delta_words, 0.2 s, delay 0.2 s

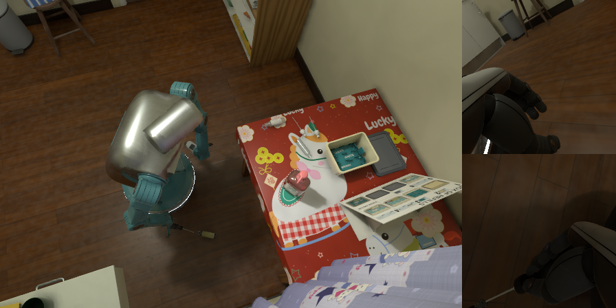R -288 1903 269, 62 78 -7, -76 62 17, 4, tips 15 35 124, 22 54 125, 4 55 125. L -214 1871 809, -4 96 27, 83 18 -52, 36, tips 15 -21 124, 21 -72 126, 4 -72 125. Base. Camera 2061, 3 93 38, 100 -3 0

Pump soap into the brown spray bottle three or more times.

R right 6 down 24 away 3 ccw 1 close 4t501515495i499491497m501493496 L right 0t500500500i500500499m500500500 B500500500
